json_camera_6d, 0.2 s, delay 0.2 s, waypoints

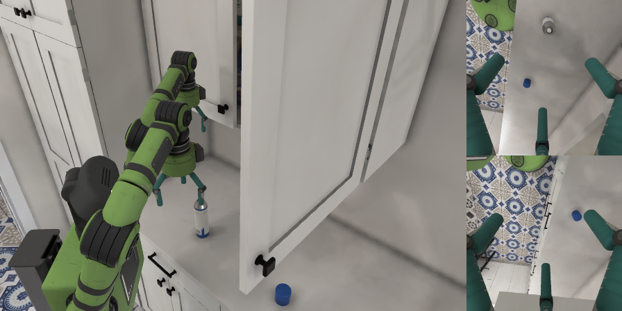R -130 105 883, 0 84 55, -3 -55 84, 102. L -150 -94 1191, 0 84 55, -3 -54 84, 102. Camera 1089, 0 -84 -55
{"right": {"position": [-0.130, 0.105, 0.883], "rotation": [-0.999, 0.021, -0.025, -0.033, -0.548, 0.836], "gripper": 0.102}, "left": {"position": [-0.150, -0.094, 1.191], "rotation": [-0.999, 0.022, -0.026, -0.034, -0.545, 0.838], "gripper": 0.102}}

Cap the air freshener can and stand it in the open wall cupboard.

{"right": {"position": [-0.130, 0.142, 0.907], "rotation": [-0.999, 0.021, -0.025, -0.032, -0.548, 0.836], "gripper": 0.102}, "left": {"position": [-0.150, -0.058, 1.215], "rotation": [-0.999, 0.021, -0.026, -0.033, -0.545, 0.838], "gripper": 0.102}}
